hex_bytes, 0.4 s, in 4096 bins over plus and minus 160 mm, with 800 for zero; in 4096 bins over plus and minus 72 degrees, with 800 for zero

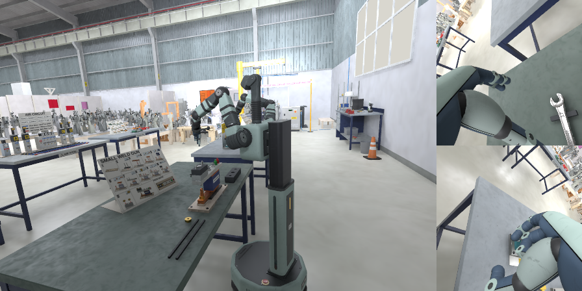R 125 205 2068, 0 100 0, -66 0 75, 26, tips 13 13 91, 13 66 91, 5 37 62, -8 34 55. L -160 299 1646, -1 100 1, 12 1 -99, 81, tips 13 11 103, 20 -89 104, 5 -90 105, -8 -34 55. Base. Camera 518, -1 19 98, 100 6 0

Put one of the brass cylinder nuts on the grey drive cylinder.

8027F77FB800800800ADB80080080080080080080080080080080080058089E9747FC80767A1EB8067848097FF86D80D8008707FD800800800800800800
